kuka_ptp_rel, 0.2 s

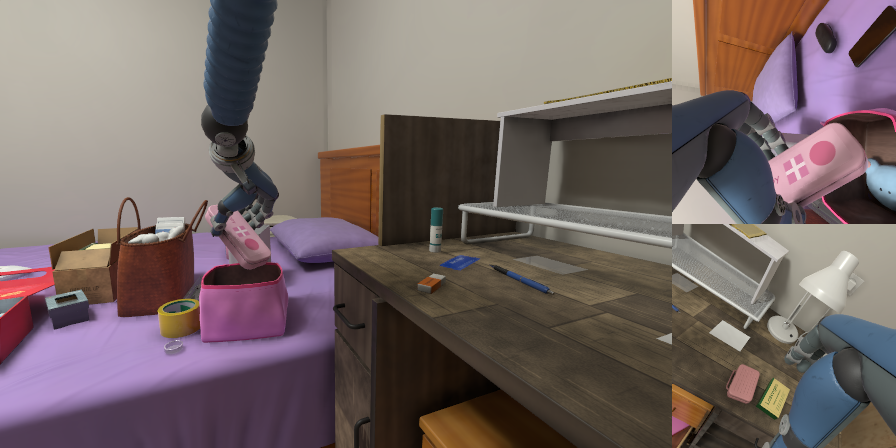R joints 139 2 51 112 86 50 -72, 597 65 1030, 0 0 -100, 100 0 0, 154, tips 26 -17 196, 37 167 199, 7 168 200, -22 168 194. L joints 97 16 -54 87 -18 17 31, 459 995 788, -38 52 -76, -81 -59 0, 77, tips 26 -22 198, 37 -125 199, 7 -125 199, -22 -125 194. Torso joints 246. Camera 403 134 941, 36 92 -18, 93 -36 -1

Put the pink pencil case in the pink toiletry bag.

R: PTP_REL {A1 -0.03, A2 -0.07, A3 0.02, A4 -0.08, A5 0.05, A6 0.03, A7 -0.04}
L: PTP_REL {A1 -1.07, A2 -0.05, A3 0.13, A4 -0.54, A5 0.39, A6 0.06, A7 0.49}
L: GRIP(62.0)
